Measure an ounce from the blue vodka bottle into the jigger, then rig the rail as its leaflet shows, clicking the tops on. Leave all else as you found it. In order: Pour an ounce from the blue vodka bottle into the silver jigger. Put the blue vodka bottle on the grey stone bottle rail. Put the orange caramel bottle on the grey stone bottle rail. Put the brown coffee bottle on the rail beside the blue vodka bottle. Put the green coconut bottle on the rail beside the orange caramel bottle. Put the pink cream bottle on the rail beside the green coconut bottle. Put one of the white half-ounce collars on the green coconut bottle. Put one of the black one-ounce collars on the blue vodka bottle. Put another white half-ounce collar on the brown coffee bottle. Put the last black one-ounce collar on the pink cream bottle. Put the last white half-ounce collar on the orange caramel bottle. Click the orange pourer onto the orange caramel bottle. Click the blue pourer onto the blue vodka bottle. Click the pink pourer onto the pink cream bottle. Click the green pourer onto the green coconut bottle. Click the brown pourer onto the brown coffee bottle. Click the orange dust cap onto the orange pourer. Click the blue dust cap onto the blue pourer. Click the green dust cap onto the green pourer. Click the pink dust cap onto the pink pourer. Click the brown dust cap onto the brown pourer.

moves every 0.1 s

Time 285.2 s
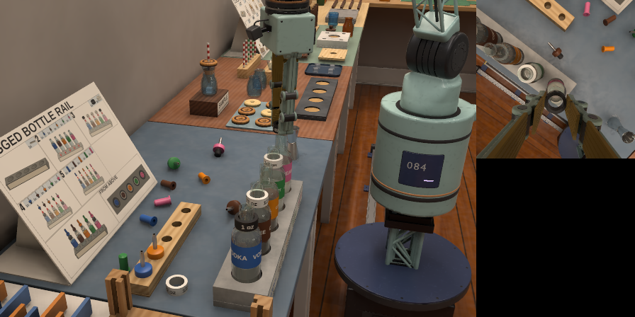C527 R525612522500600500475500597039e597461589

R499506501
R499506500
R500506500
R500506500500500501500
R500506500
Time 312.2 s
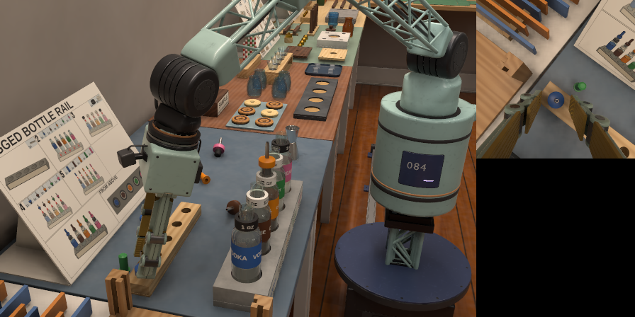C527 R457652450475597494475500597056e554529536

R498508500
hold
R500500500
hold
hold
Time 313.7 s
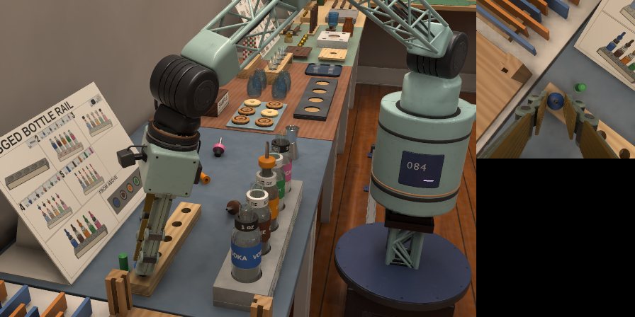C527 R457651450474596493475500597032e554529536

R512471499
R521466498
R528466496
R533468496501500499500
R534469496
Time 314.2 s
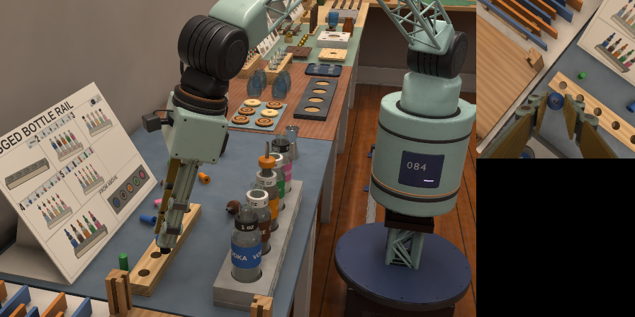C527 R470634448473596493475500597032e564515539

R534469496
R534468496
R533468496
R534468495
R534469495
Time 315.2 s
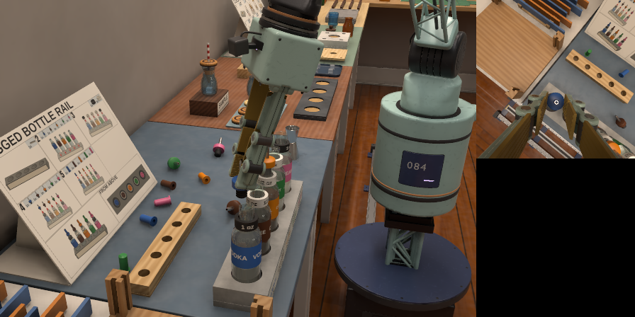C527 R504603444474596493475500597032e588491545

R508504498
R503504499
hold
hold
R500501500
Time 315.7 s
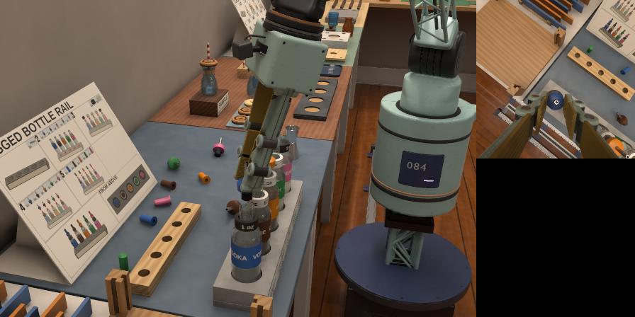C527 R506604444475597493475500597032e589491545

R500504500
R500506500
R500506500
R501505500
R500506500
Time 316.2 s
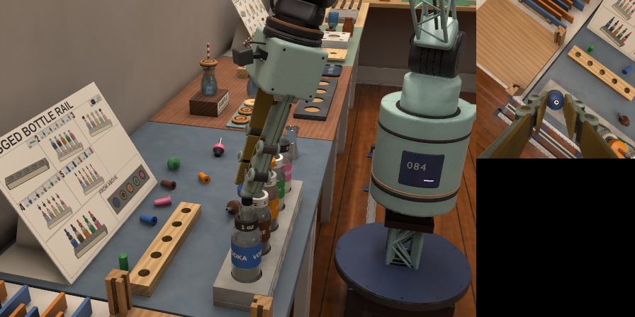C527 R506607444475596493475500597032e589491544

R500506500
R500506500
R500506500
R500506499
R500506500
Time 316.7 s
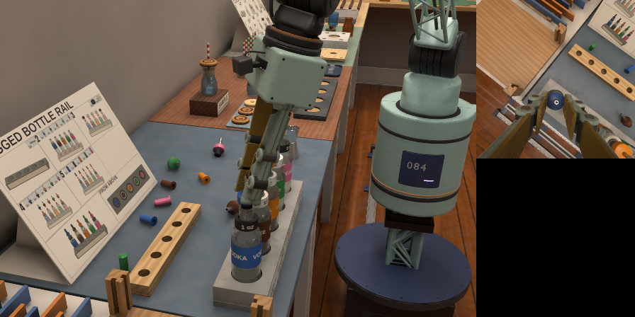C527 R506610444475597493475500597032e588492544

R500505500
R500506500
R500506500
R500506500
R500506500
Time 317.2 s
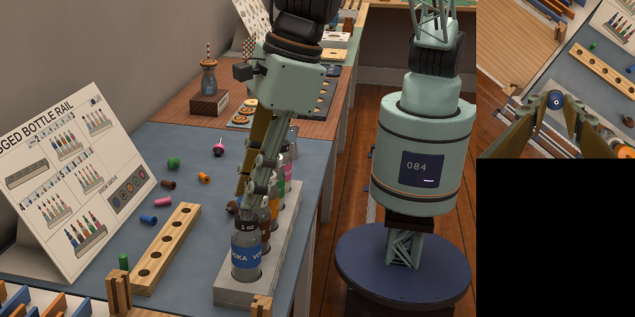C527 R506613444474596493475500597032e588493543

R500507500
R500509500
hold
R500500500
hold
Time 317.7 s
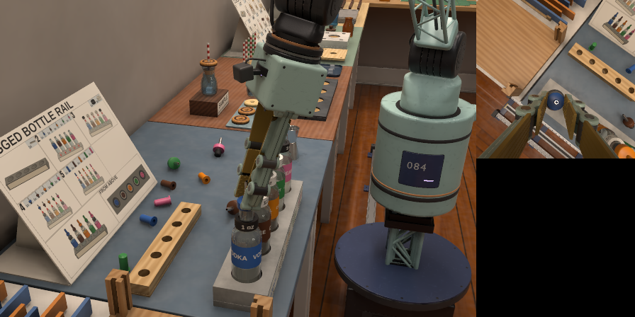C527 R506613444474596493475500597032e588493543

hold
hold
hold
hold
R500501500500500500524
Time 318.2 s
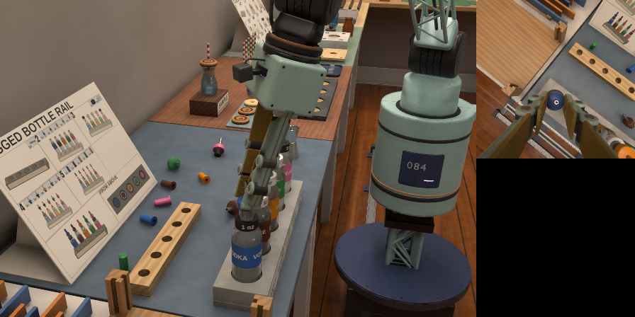C527 R506613444474596493475500597032e588493543

hold
hold
hold
hold
hold
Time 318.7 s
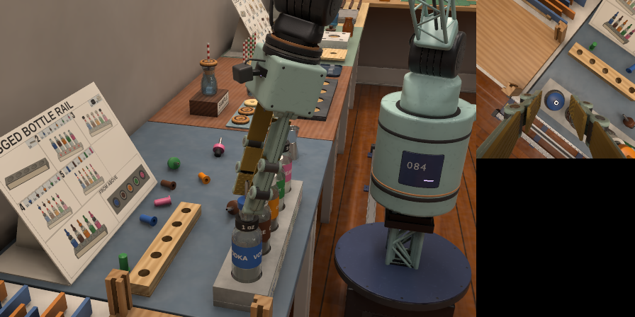C527 R506613444474596493475500597056e588493543

R500495500
R500487500
R500475500
R500464501
R499461509500503499500
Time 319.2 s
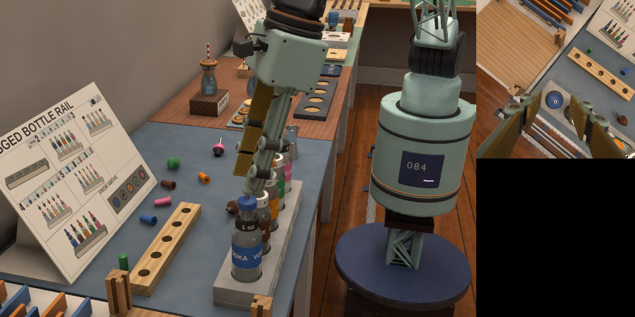C527 R506601444474596493475500597056e589490545

R498467524500508497500
R496483536501513495500
R495500544501515494500
R495513547501517493500
R495516548501517493500
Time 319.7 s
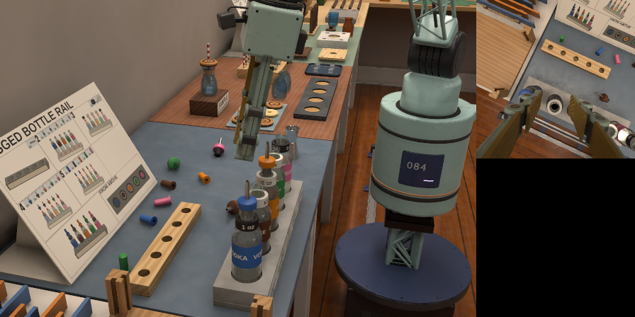C527 R504598465482598498500502600056e588483556

R495515547501517493500
R495516548501517493500
R495516548501517493500
R495515548500516493500
R495516547499516493500
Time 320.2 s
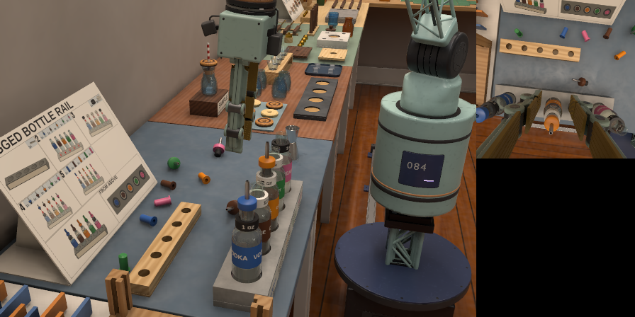C527 R501605487492600500527502596056e583478568

R495516547499517493500
R495515547499517494500
R495516547499516494500
R495516547498516494500
R495515547498517494500
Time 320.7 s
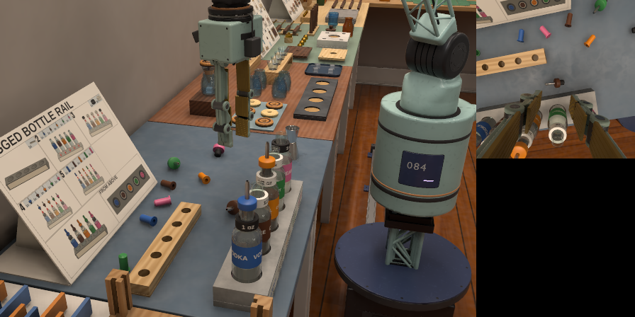C527 R498615515503600496558502581056e578474581

R495514547497517495500
R495515547497516495500
R495516547497516495500
R495515546497516496500
R495515547497516496500
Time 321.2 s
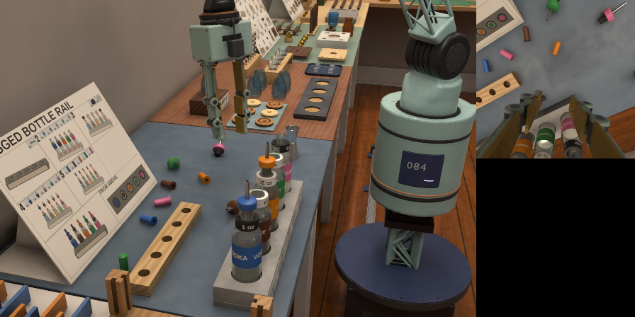C527 R496623539509599486580501560056e573471596

R495515547496516497500
R494516547496516497500
R496515547496516497500
R495515547496516497500
R495515547495517498500
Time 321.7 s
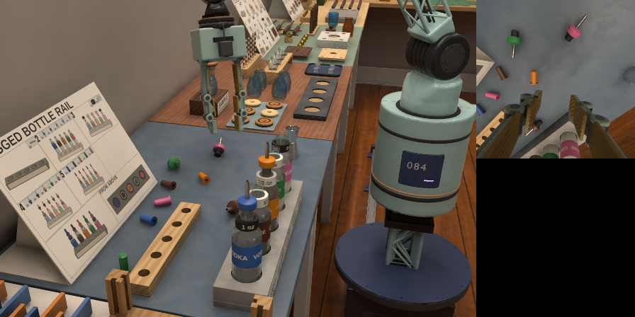C527 R493631564509596474594501533056e568469612

R495515546495517498500
R495516547496516499500
R495515547496516499500
R495515546496516499500
R495516545496516500500
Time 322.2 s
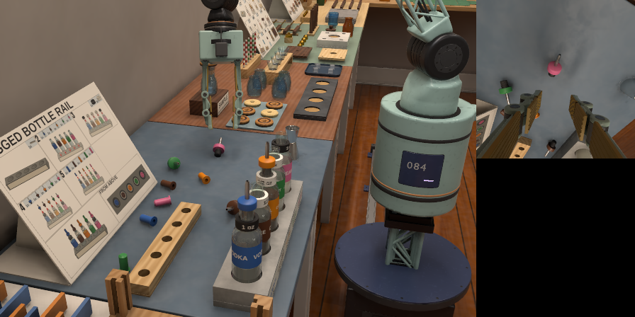C527 R490640589501592462600500503056e563470629

R495516544496516500500
R496516535497513500500
R497517518498508501500
R499514505
R499506501502501500500
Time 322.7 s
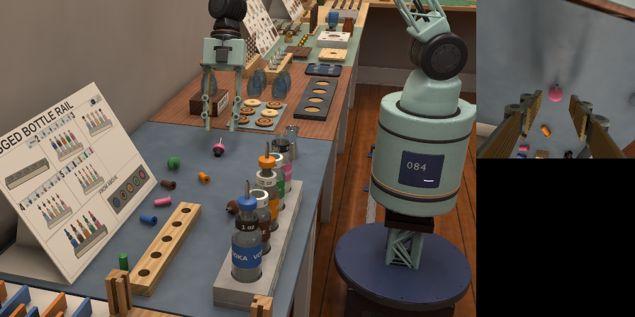C527 R488647601494590457599500486056e558472639

R500501499
R501500499501500500500
hold
R500500500
R499504498
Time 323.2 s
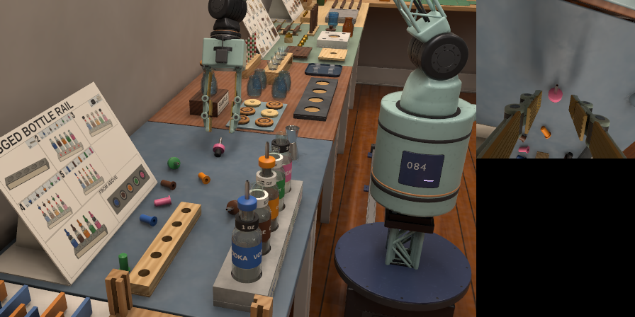C527 R488647601494590458599500486056e558472639

R499511495
R498518491
R498523489
R498523489
R499520490
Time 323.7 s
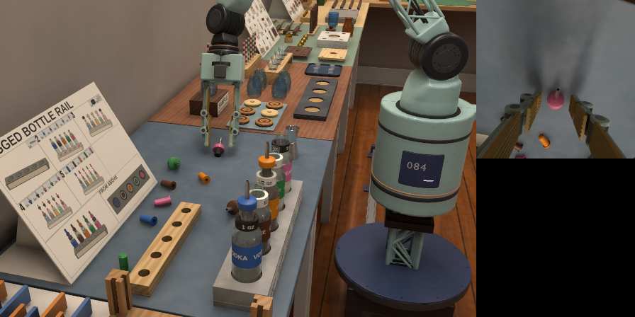C527 R487658596495591458599500487056e551478636

R499513494
R500506497
hold
hold
hold
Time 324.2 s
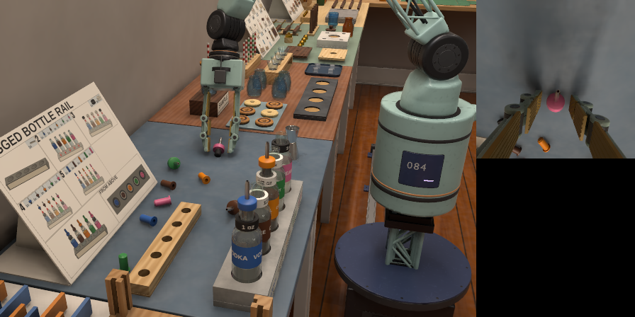C527 R487660595494590458599500486056e549480634

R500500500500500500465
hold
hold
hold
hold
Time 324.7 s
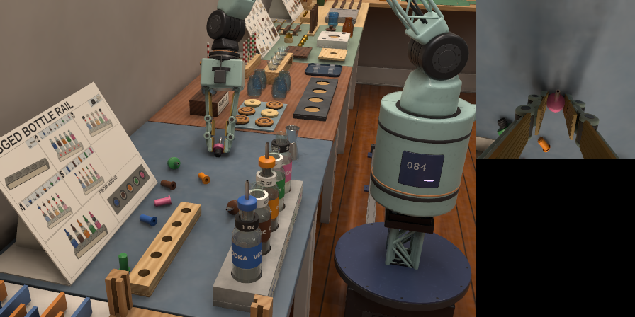C527 R487660595494590458599500486032e549480634

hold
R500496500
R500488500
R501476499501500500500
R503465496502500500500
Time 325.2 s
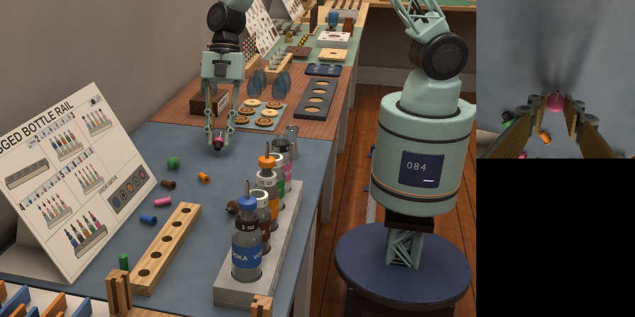C527 R488653594494591458599501486033e553477634

R506459489505499499500
R509459482508498498500
R513465474512497498500
R516471468514496498500
R518478464516496498500
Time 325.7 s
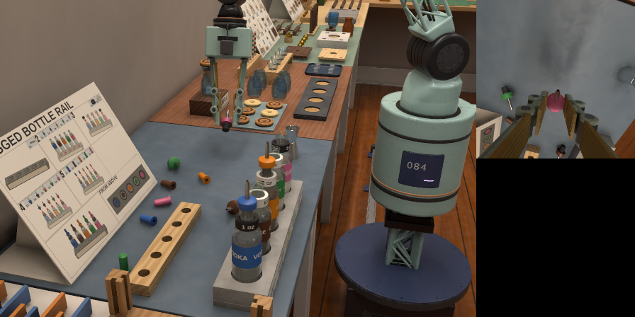C527 R494634582497597476600501490032e572465624

R518481464516496498500
R518483463517496498500
R518483463517496498500
R519483461517496498500
R519482461517496499500
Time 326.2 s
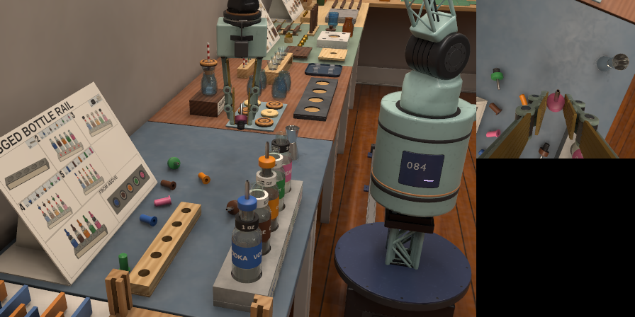C527 R503626565499600503600501497032e582463604

R520482460518496499500
R521482460518496499500
R521483459518496499500
R521482459518497499500
R520483459518497500500
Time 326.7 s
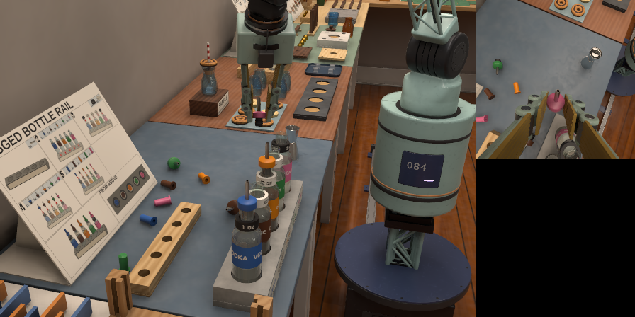C527 R515614542497593537600501504032e587469582

R520483460519496500500
R521483461519496500500
R520484461519496501500
R518488464517497501500
R513498475512498500500
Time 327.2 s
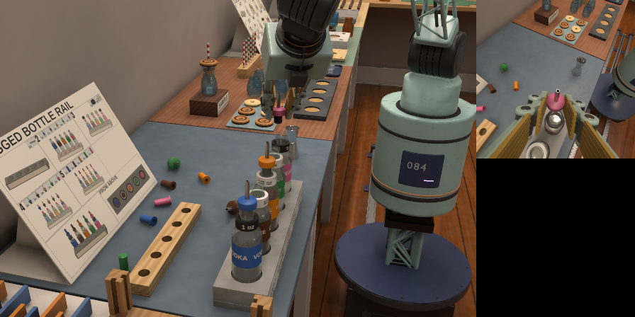C527 R524605522491578562599502512032e591481556

R508507487508499499500
R503509495
hold
R500501500499500500500
hold
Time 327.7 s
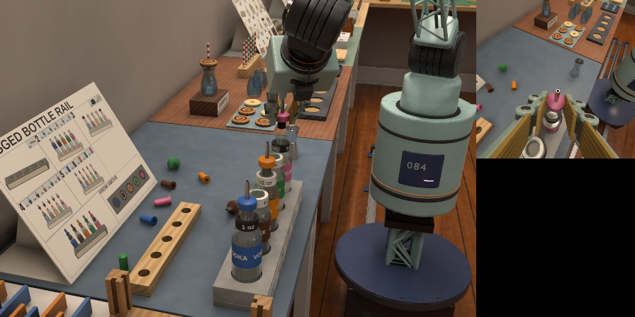C527 R526608520492575566599500512032e590486550

hold
hold
R500503501
R500505501
R500506501501500500500
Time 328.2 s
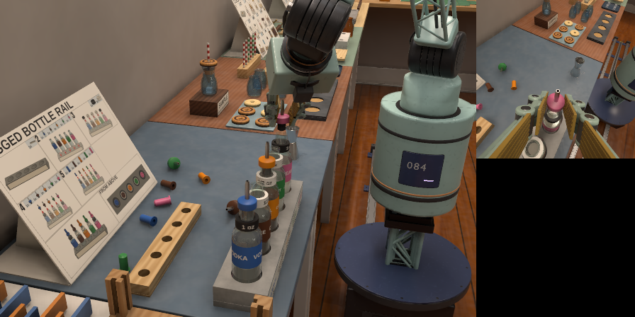C527 R526609520492575566599500512032e590486550

R501506500
R500506500
R500505500
R500505501
R500506500
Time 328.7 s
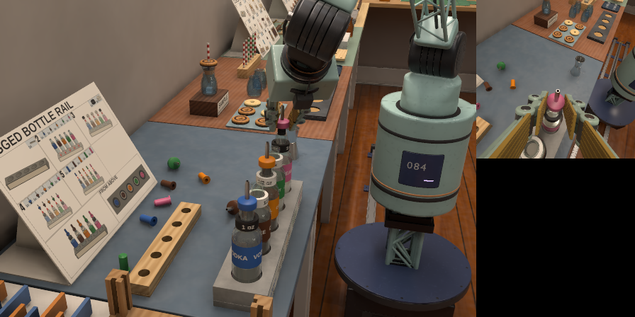C527 R526612520491575566599500512032e589488548

R500506500
R500506500
R500506500
R500506500
R500506500
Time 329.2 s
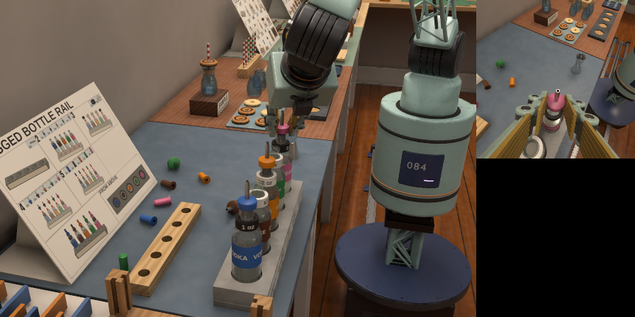C527 R526615520491575566599500512032e589489547

R500505500
R500505500
R500507500
R500509500
R500500500500500500500
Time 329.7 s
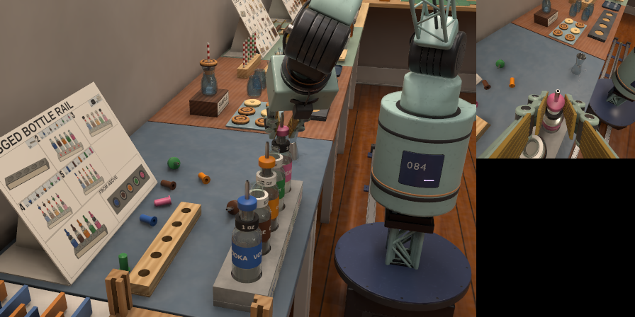C527 R526616520491574567599501512032e588490546

R500500501499500500500
hold
hold
hold
hold
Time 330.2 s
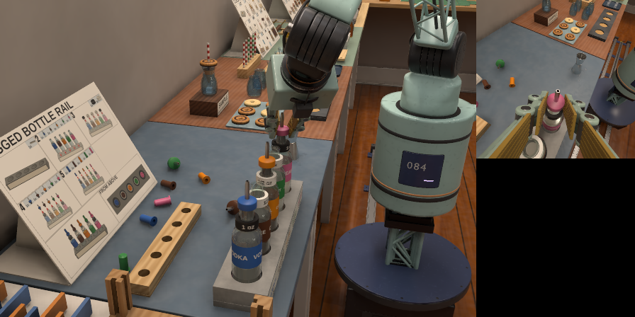C527 R526616520491574566599501512032e588489547

R500500500500500500524
hold
hold
hold
hold
